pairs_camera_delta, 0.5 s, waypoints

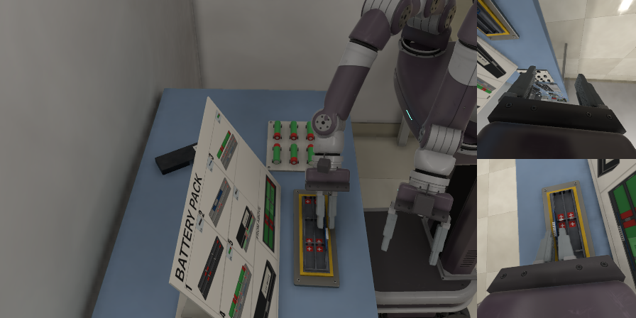R 197 143 1068, -2 100 2, -100 -2 8, 13. L 327 175 907, -21 97 12, 92 24 -30, 78. Camera 896, -4 -71 -70

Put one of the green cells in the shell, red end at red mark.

R: position x=-5 y=-44 z=-27 rotation rx=+0.0 ry=+0.4 rz=+0.3 grip=+40 | L: position x=-1 y=-1 z=+1
